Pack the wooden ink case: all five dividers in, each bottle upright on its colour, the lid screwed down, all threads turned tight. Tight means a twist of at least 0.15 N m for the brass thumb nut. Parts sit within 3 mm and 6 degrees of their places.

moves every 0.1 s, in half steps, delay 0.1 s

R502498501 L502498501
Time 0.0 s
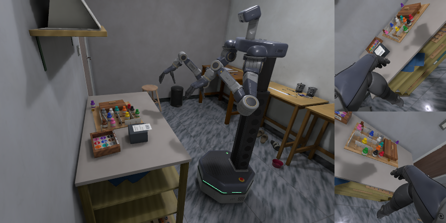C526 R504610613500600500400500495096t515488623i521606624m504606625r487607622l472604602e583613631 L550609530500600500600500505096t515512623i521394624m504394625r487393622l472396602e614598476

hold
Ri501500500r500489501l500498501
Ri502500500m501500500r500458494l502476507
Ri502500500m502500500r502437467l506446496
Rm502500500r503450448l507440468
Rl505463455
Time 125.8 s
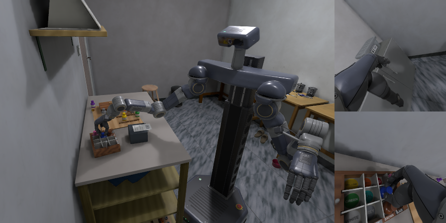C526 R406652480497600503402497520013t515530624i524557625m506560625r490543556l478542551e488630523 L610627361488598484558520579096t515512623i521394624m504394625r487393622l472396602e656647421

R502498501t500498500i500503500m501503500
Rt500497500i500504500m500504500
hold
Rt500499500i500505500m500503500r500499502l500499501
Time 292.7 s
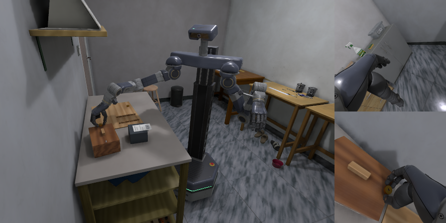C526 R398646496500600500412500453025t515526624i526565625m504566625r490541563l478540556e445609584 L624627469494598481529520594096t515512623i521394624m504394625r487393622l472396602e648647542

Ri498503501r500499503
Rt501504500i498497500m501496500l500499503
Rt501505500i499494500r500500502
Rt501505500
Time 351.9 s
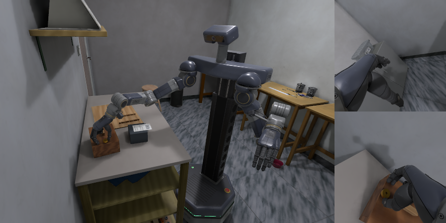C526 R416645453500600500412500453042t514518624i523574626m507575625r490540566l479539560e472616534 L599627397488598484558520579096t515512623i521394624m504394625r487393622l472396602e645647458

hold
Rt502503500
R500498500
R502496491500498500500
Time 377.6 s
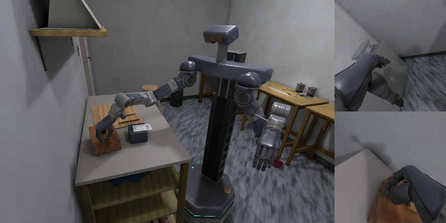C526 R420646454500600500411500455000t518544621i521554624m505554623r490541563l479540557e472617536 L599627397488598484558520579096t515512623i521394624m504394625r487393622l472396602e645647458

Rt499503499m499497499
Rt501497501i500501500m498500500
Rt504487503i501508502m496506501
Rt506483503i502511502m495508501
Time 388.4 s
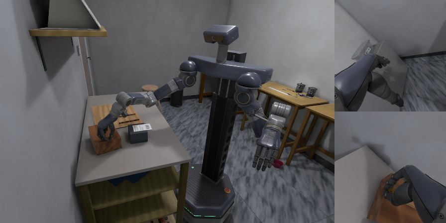C526 R421646458500600500411500454001t521539622i523550624m509560624r490541562l479540556e473620540 L599627397488598484558520579096t515512623i521394624m504394625r487393622l472396602e645647458

Ri497501499
Rt501508497i497499499m497492498
hold
Ri498498499m499493498
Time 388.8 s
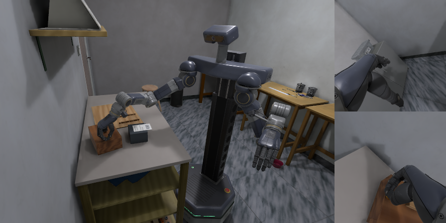C526 R420646458500600500411500455000t520544620i520555624m504554624r490541562l479540556e473620540 L599627397488598484558520579096t515512623i521394624m504394625r487393622l472396602e645647458

Rt502486504i499509502m496504502
Rt504484504i501512502m495507502
Rt502484503m496507501
Rt497490501i505503500m500506500
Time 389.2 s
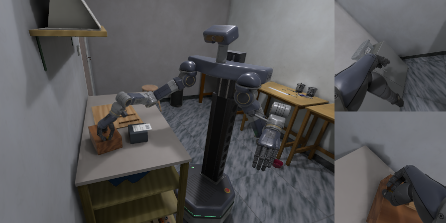C526 R420646459500600500411500455017t524530624i520566626m499560625r490541562l479540556e473620540 L599627397488598484558520579096t515512623i521394624m504394625r487393622l472396602e645647458

Rt491494500i508497500m506506500
Rt488497500i510493500m510506500
Rt489500500i507493500m510504500
Rt494507499i502493499m506498499
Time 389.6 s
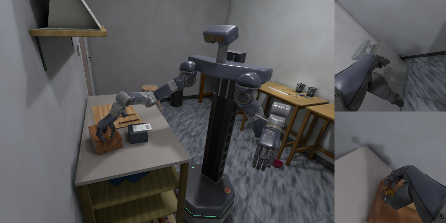C526 R420646458500600500411500455024t514524624i531560626m509567625r490541562l479540556e473620540 L599627397488598484558520579096t515512623i521394624m504394625r487393622l472396602e645647458

Rt499516497i496491498m501491497
Rt502522495i493489498m498487497
Rt506520495i494493499m498489497
Ri497497499m498492497
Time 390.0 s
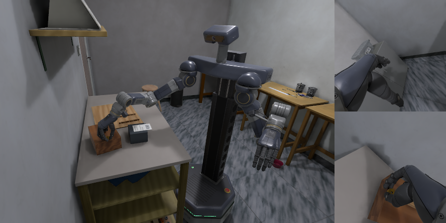C526 R421646458500600500411500455002t518537623i524549624m510559624r490541562l479540556e473620540 L599627397488598484558520579096t515512623i521394624m504394625r487393622l472396602e645647458

Ri499501499m497492497
Ri498500499
Rt501508497i497499499m496494498
Ri497499499
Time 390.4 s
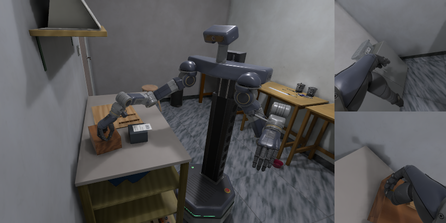C526 R420646458500600500411500454000t520542621i523553624m508557623r490541562l479540556e473620540 L599627397488598484558520579096t515512623i521394624m504394625r487393622l472396602e645647458

Ri497499499m496493498
Rt502507497i497498498m497493498
hold
Rt503487504i499508502m497504502
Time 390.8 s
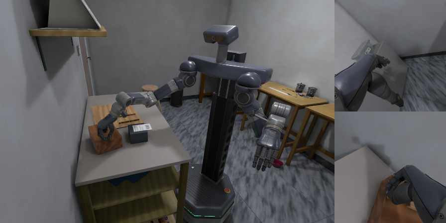C526 R420646458500600500411500454000t519544620i519555624m503553623r490541562l479540556e473620540 L599627397488598484558520579096t515512623i521394624m504394625r487393622l472396602e645647458

Rt505484504i500511502m496507502
Rt504484503i501511502m496507502
Rt500491500i503505500m499506500
Rt494494500i507499500m504506500
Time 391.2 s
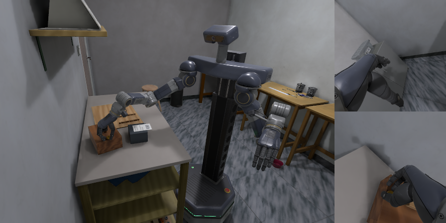C526 R420646459500600500411500455021t523528624i521567626m499561625r490541562l479540556e473620540 L599627397488598484558520579096t515512623i521394624m504394625r487393622l472396602e645647458

Rt489497500i510494500m509507500
Rt488499500i509492500m510505500
Rt492503500i504493500m507501500
Rt497512498i497492498m503494498
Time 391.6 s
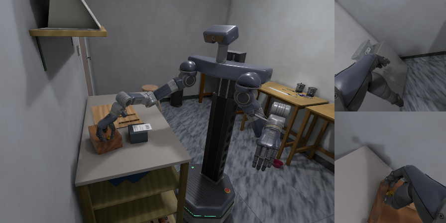C526 R420646458500600500411500455023t513525624i531559626m510567625r490541562l479540556e473620540 L599627397488598484558520579096t515512623i521394624m504394625r487393622l472396602e645647458

Rt501520496i493489497m499488497
Rt502523494i493490497m498488497
Rt506517495i497496499m498491497
Ri499500500
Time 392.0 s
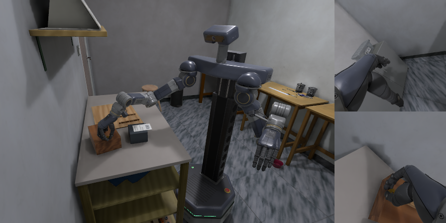C526 R420646458500600500411500455000t517541622i525550624m510557623r490541562l479540556e473620540 L599627397488598484558520579096t515512623i521394624m504394625r487393622l472396602e645647458

Ri499502500m497493497
Rt502507497i497500499m496494498
Rt502507497i497499499
Rt503507497i497499499m497493498
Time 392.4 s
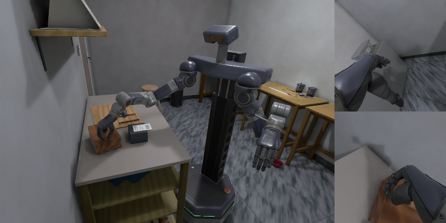C526 R420646458500600500411500454000t518543621i522553624m507556623r490541562l479540556e473620540 L599627397488598484558520579096t515512623i521394624m504394625r487393622l472396602e645647458

Ri497499499m497493498
Ri497498499
Rt503506498i498498499m499494498
Rt505485504i500510502m496506502
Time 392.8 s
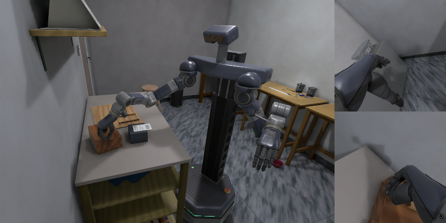C526 R420646458500600500411500454000t518544620i519555624m504552623r490541562l479540556e473620540 L599627397488598484558520579096t515512623i521394624m504394625r487393622l472396602e645647458

Rt506483504i501512502m495509503
Rt503484503i502510501m496509502
Rt497491501i506502500m501507500
Rt491495500i509496500m507506500
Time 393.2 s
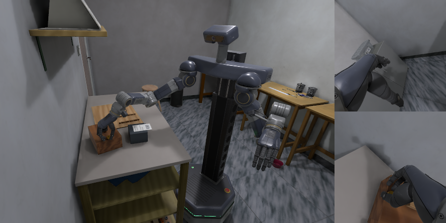C526 R420645459500600500411500455022t522527624i522566626m500562625r490541562l479540556e473620540 L599627397488598484558520579096t515512623i521394624m504394625r487393622l472396602e645647458

Rt487498500i510493500m510506500
Rt490501500i506493500m509503500
Rt496508499i500492499m505497499
Rt501517497i494490498m501490498
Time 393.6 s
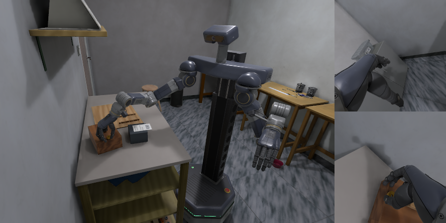C526 R420646458500600500411500455021t512526624i531558626m511566625r490541562l479540556e473620540 L599627397488598484558520579096t515512623i521394624m504394625r487393622l472396602e645647458

Rt503522495i492489497m498487497
Rt507519495i495494498m498489496
Ri498499499m498493497
Rm497494498
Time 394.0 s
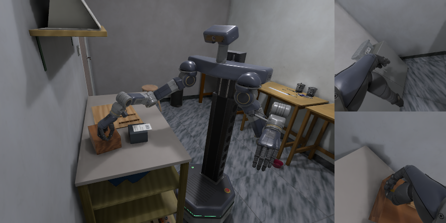C526 R420646458500600500411500455000t517542621i525551624m510556623r490541562l479540556e473620540 L599627397488598484558520579096t515512623i521394624m504394625r487393622l472396602e645647458

Rt503506497i498500499m497495498
Rt503506497i497499499m497495498
Rt503506497i496499499m497494498
Rm497493498
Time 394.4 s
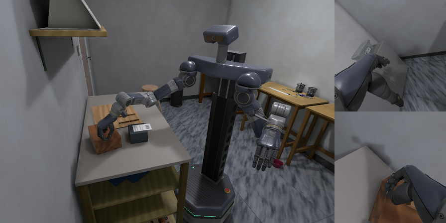C526 R420646458500600500411500455000t518544620i522554624m506555623r490541562l479540556e473620540 L599627397488598484558520579096t515512623i521394624m504394625r487393622l472396602e645647458

Ri497498499
Rt504505498m498494498
Rt501500500i499498499m499498499
Rt503492502i500505500m497503500
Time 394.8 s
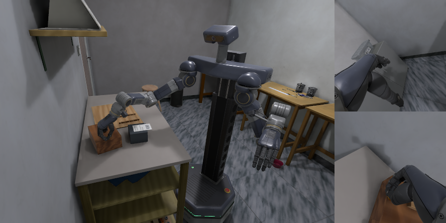C526 R420646458500600500411500454000t518544620i519555624m503552623r490541562l479540556e473620540 L599627397488598484558520579096t515512623i521394624m504394625r487393622l472396602e645647458

Rt506484504i501511501m496508502
Rt506485503i501511502m496508502
Rt501489502i503507501m498506501
Rt496494500i505501500m502505500
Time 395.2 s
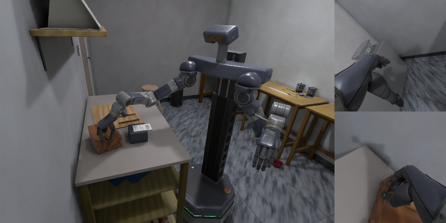C526 R420646459500600500411500455020t523528624i521566626m499561625r490541562l479540556e473620540 L599627397488598484558520579096t515512623i521394624m504394625r487393622l472396602e645647458

Rt494496500i506498500m505504500
Rt499500500i500501500m500499500
Rt500500501i498502500m499500500
Rt496500501i499503500m503504501r500500502l500499502
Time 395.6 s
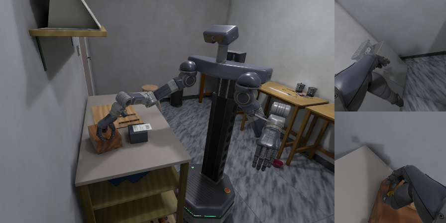C526 R420646459500600500411500455024t520526624i523567626m501563625r490541562l479540556e473620540 L599627397488598484558520579096t515512623i521394624m504394625r487393622l472396602e645647458

Rm504506501l500498503
R502496501t497496500i500505500m503507500r500500502l500499503
R502484501t499494500i500506500m502507500r500500502
R502472501
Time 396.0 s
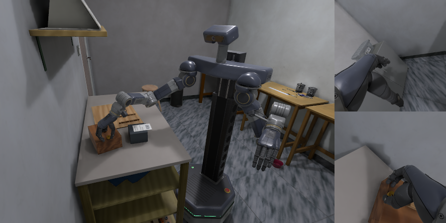C526 R420644459500600500411500455034t515522625i524572626m505571625r490541565l479539559e472619540 L599627397488598484558520579096t515512623i521394624m504394625r487393622l472396602e645647458

R500466503r500499501
R500468503r500499501
R502482501
R502494501
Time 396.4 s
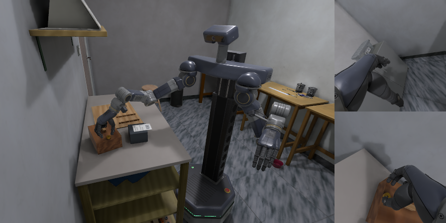C526 R420639459500600500411500455039t515520625i524574626m506574626r490540566l479539559e471617539 L599627397488598484558520579096t515512623i521394624m504394625r487393622l472396602e645647458

hold
hold
R500498521500488500500
R503498537500478500500
R501498530500484500500
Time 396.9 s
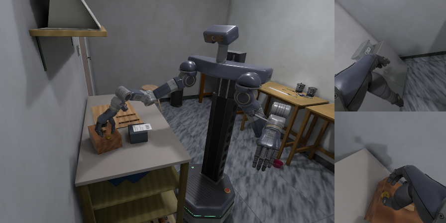C526 R420638462500600500415500448039t515520625i524574626m506574626r490540566l479539559e471618543 L599627397488598484558520579096t515512623i521394624m504394625r487393622l472396602e645647458

hold
R502498501
hold
hold
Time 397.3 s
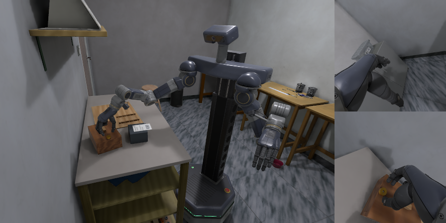C526 R420638463500600500416500445039t515520625i524574626m506574626r490540566l479539559e471619544 L599627397488598484558520579096t515512623i521394624m504394625r487393622l472396602e645647458

hold
R500506503
R502514501
R502522501
R502526501e503508505
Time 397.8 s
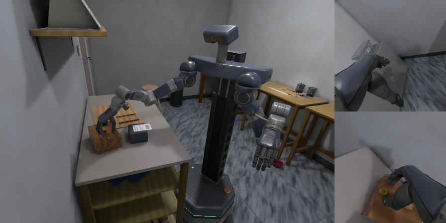C526 R420641463500600500416500446039t515520625i524574626m506574626r490540566l479539559e472620544 L599627397488598484558520579096t515512623i521394624m504394625r487393622l472396602e645647458

R502526504
R502518501
R502508501
R502502501
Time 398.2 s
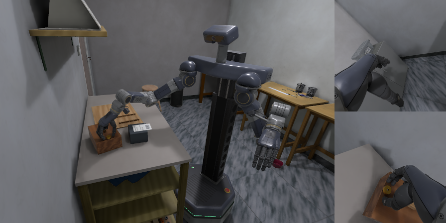C526 R420646463500600500416500446039t515520625i524574626m506574626r490540566l479539559e472622545 L599627397488598484558520579096t515512623i521394624m504394625r487393622l472396602e645647458

hold
hold
Rt500506500i500494500m500495500
hold
Rt500506500i500494500m500494500
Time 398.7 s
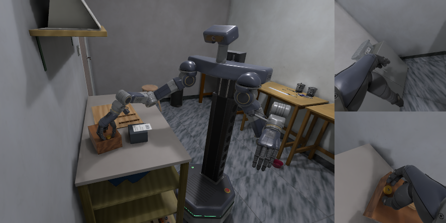C526 R420646463500600500416500446029t515525625i524569626m506570626r490540566l479539559e473622545 L599627397488598484558520579096t515512623i521394624m504394625r487393622l472396602e645647458

Rt500505500i500494500m500494500
Rt500505500i500494500m500494500
Rt500505500i500494500m500494500
Rt500505500i500493500m500494500
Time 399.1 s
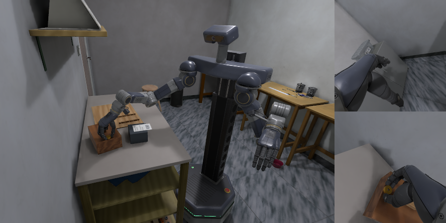C526 R420646463500600500416500446019t515529625i524563626m506563626r490540566l479539559e473622545 L599627397488598484558520579096t515512623i521394624m504394625r487393622l472396602e645647458

Rt500501499i500498499m500499499
Rt501510497i499494498m500496498r500500499l500500499
Rt502519494i498491497m500492496r500500497l501500497
Rt502525491i498487496m500489495
Rt502521493i498489496m500491496r500500497l501501497
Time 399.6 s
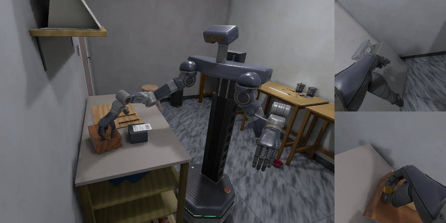C526 R420646463500600500416500446016t516530624i524561626m506562625r490540564l479539558e473622545 L599627397488598484558520579096t515512623i521394624m504394625r487393622l472396602e645647458

Rt501521493m500490496r500500497l501500497
Rt501523491i497488495m499490495r500500497l500500498
Rr500500497l500500498
Rr500500497l500500498
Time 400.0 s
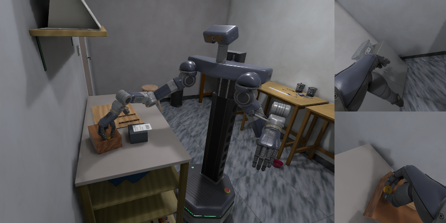C526 R420646463500600500416500446015t516531624i524561625m506561625r491540560l479539554e473622545 L599627397488598484558520579096t515512623i521394624m504394625r487393622l472396602e645647458

Rm500490496l500501498
hold
Rr499501499l500501499
R499496502
hold
Rt501523492r500501499l500501499
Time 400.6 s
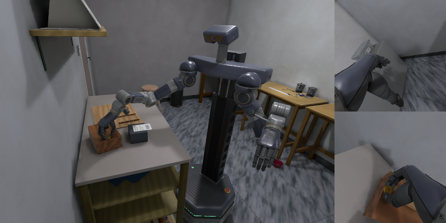C526 R420646463500600500416500446015t516531624i524561625m506561625r490541557l478541551e473622545 L599627397488598484558520579096t515512623i521394624m504394625r487393622l472396602e645647458

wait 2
R502496501499514502500m500491496r500502499
R502496501499528502500
R502496501500532500500
R500496503500532500500
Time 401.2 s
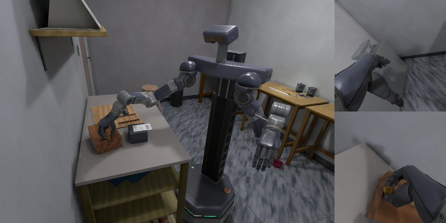C526 R420646463500600500408500460015t513531624i524560625m506561625r490543556l478542551e473622543 L599627397488598484558520579096t515512623i521394624m504394625r487393622l472396602e645647458

R500496503500532500500
R500496503500532500500
R500496503500534500500t507523492m499489495
R499496504500532500500
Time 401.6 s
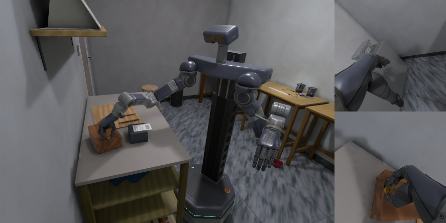C526 R420646463500600500401500483014t510532623i524559625m506562625r490543556l478542551e474621538 L599627397488598484558520579096t515512623i521394624m504394625r487393622l472396602e645647458

R499496504500518500500t510523492
R502496504500506500500
hold
Rt512522492m500488494
R500496503500504500500
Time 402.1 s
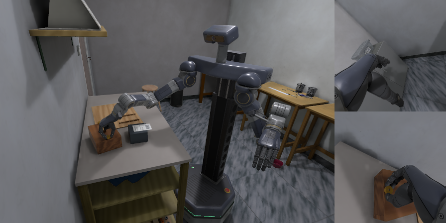C526 R420646463500600500400500491014t510532623i524559625m505562625r490543556l478542551e474620536 L599627397488598484558520579096t515512623i521394624m504394625r487393622l472396602e645647458

R500496503500514500500e496488489
R500496503500526500500
R502496504500532500500t512523492
R502496504500532500500
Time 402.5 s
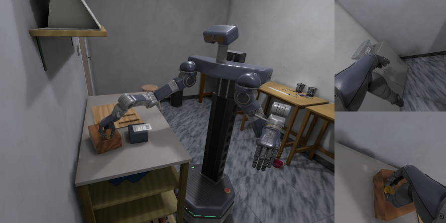C526 R420646463500600500400500504014t511532623i524559625m506563625r490543556l478542551e474618532 L599627397488598484558520579096t515512623i521394624m504394625r487393622l472396602e646647458

R502496504500520500500
Rt513523491m500487494
hold
hold
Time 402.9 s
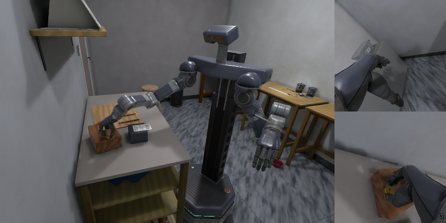C526 R420646463500600500401500515014t511532623i524559625m507563625r490543556l478542551e474617530 L599627397488598484558520579096t515512623i521394624m504394625r487393622l472396602e646647458

Rt507512497i498495498m499493497
Rt499500500i500499500m499500500
Rt500498500i500501500m500501500
Rt501497500i500503500m500502500
Rt501497500i500504500m500503500
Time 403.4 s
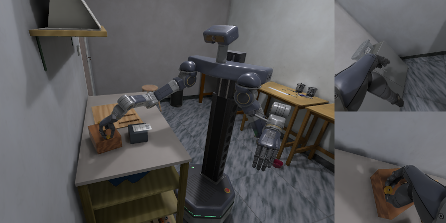C526 R420645463500600500401500516019t510529624i525562625m506565625r490543556l478542551e474617530 L599627397488598484558520579096t515512623i521394624m504394625r487393622l472396602e646647458

Rt502494500i500507500m500506500r500499502l500499501
Rt503495500i499507500m500504500r500497503l501497503
Ri499505500r500498506l501498505
Rt502499501r500499504l500499503
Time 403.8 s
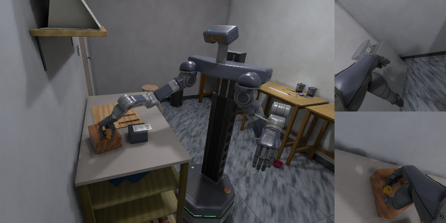C526 R420645463500600500401500516031t513524624i524570625m506570625r490540559l479539554e474617530 L599627397488598484558520579096t515512623i521394624m504394625r487393622l472396602e646647458

Rl500500502
Rt501500500r500500502l500501503
hold
Rt501500500r500500502l500500503
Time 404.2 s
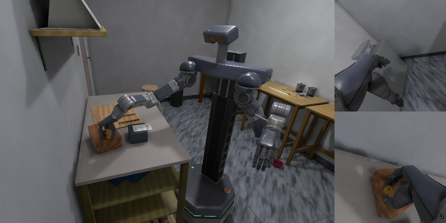C526 R420645463500600500401500516031t514524624i524570625m506570625r490540563l478540558e474617530 L599627397488598484558520579096t515512623i521394624m504394625r487393622l472396602e646647458

Rr500500502
Rr500500502
Rr500500502l501500501
hold
R502500501
R502502501
hold
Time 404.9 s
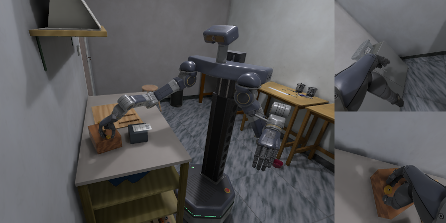C526 R420645463500600500401500516031t515524624i524570625m506570625r490540566l479539560e474617530 L599627397488598484558520579096t515512623i521394624m504394625r487393622l472396602e646647458

hold
R500498503
R499494504
R496480510500496500500
R491466519500492500500
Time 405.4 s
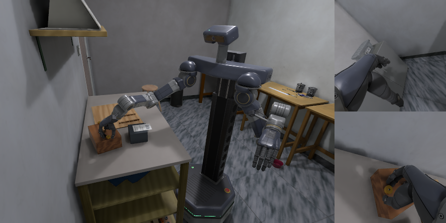C526 R420645463500600500401500515031t515524624i524570625m506570625r490540566l479539560e474617530 L599627397488598484558520579096t515512623i521394624m504394625r487393622l472396602e646647458

R477466541500480500500
R463474564500468500500t500498500i500502500m500503500
R449486583500460500500e486512586
R443492593500452500500m500502500e490510594
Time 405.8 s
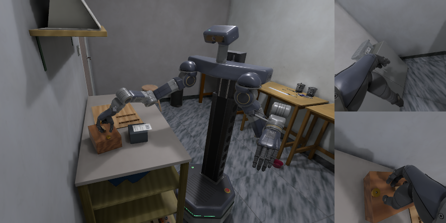C526 R414639473500600500400500497033t515523624i524571625m506571625r490540566l479539560e471618543 L599627397488598484558520579096t515512623i521394624m504394625r487393622l472396602e645647458

R442496598500450500500e496510590
R446496593500452500500e501506575
R453496581500458500500e501498557
R459496568500466500500
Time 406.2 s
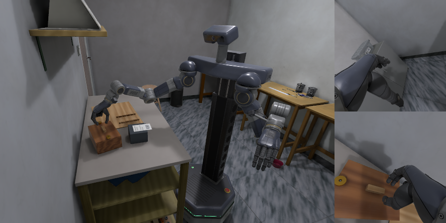C526 R401638493500600500407500462035t515522624i524572625m506573625r490540566l479539560e470619560 L599627397488598484558520579096t515512623i521394624m504394625r487393622l472396602e645647458

R470502550499474502500
R480508535499482502500
R491506519500490500500
hold
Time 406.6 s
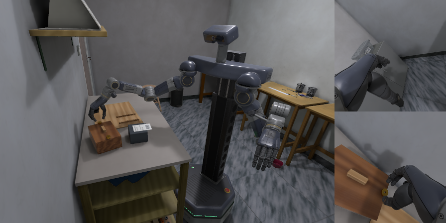C526 R395639503500600499415500447035t515522624i524572625m506573625r490540566l479539560e471618564 L599627397488598484558520579096t515512623i521394624m504394625r487393622l472396602e645647458

hold
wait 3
R503498500
hold
hold
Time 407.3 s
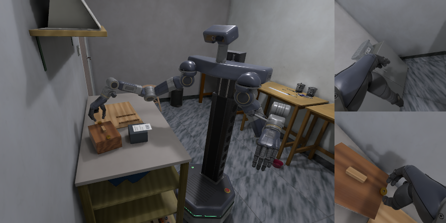C526 R395639503500600500416500446035t515522624i524572625m506573625r490540566l479539560e471618564 L599627397488598484558520579096t515512623i521394624m504394625r487393622l472396602e645647458

hold
R502506501502500501500
R500514500
R500520500
R502524501t500501500
